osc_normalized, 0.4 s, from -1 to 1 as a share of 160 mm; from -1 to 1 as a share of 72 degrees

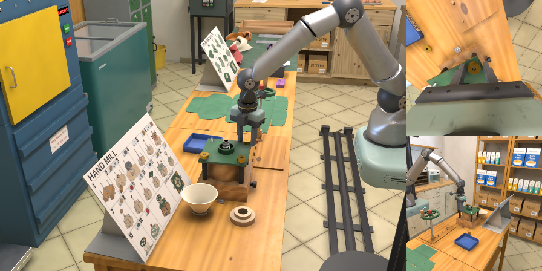R 533 176 158, 0 0 -100, -92 39 0, 42. Base. Camera 382 1473 851, 20 -87 -46, -98 -22 -2

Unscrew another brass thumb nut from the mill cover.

[0.001, 0.000, 0.001, 0.000, 0.000, 0.083, 0.99, 0.000, 0.000, 0.000]
